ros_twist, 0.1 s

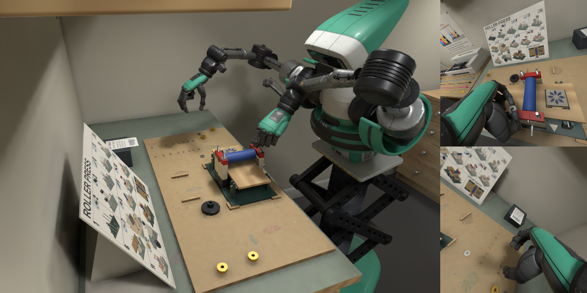R 527 -313 983, -1 0 -100, 100 0 -1, 44, tips 15 17 125, 23 76 125, 6 76 125, -10 40 66, -21 39 60. L 397 1 947, 13 -21 -97, -86 -50 -1, 5, tips 18 -32 107, 18 -60 108, 7 -45 63, -10 -43 56, -22 -42 50. Base. Camera 831 767 1415, -32 -82 -47, -93 36 1

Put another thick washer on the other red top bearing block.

right_twist: {linear: {x: 0.000, y: 0.000, z: 0.000}, angular: {x: 0.00, y: 0.00, z: 0.00}}
right_gripper: {position: 0.044}
right_thumb: {thumb_x: 0.000, thumb_y: 0.000, thumb_z: 0.000}
right_index: {index_x: 0.000, index_y: 0.000, index_z: 0.000}
right_middle: {middle_x: 0.000, middle_y: 0.000, middle_z: 0.000}
right_ring: {ring_x: 0.000, ring_y: 0.000, ring_z: 0.000}
right_little: {little_x: 0.000, little_y: 0.000, little_z: 0.000}
left_twist: {linear: {x: -0.012, y: 0.010, z: -0.010}, angular: {x: 0.00, y: 0.00, z: 0.00}}
left_gripper: {position: 0.000}
left_thumb: {thumb_x: 0.000, thumb_y: 0.000, thumb_z: 0.000}
left_index: {index_x: 0.000, index_y: 0.000, index_z: 0.000}
left_middle: {middle_x: 0.000, middle_y: 0.000, middle_z: 0.000}
left_ring: {ring_x: 0.000, ring_y: 0.000, ring_z: 0.000}
left_little: {little_x: 0.000, little_y: 0.000, little_z: 0.000}
cmd_vel: {linear: {x: 0.000, y: 0.000}, angular: {z: 0.00}}
